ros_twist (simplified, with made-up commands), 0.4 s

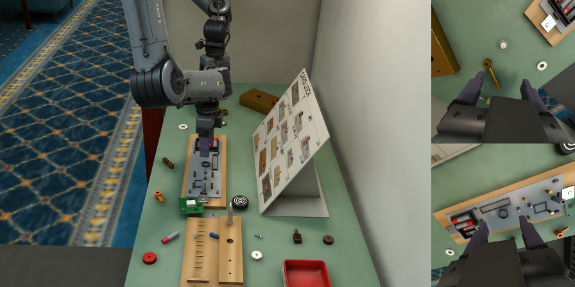R 195 -80 89, 1 0 -100, -15 -99 0, 65. L 210 246 132, 0 0 -100, -87 -50 0, 77. Base. Camera 230 -1237 849, -1 84 -54, 100 2 2

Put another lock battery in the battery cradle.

right_twist: {linear: {x: -0.028, y: -0.230, z: 0.000}, angular: {x: 0.00, y: 0.01, z: -0.32}}
right_gripper: {position: 0.065}
left_twist: {linear: {x: 0.000, y: 0.000, z: 0.000}, angular: {x: 0.00, y: 0.00, z: 0.00}}
left_gripper: {position: 0.077}
cmd_vel: {linear: {x: 0.000, y: 0.000}, angular: {z: 0.000}}
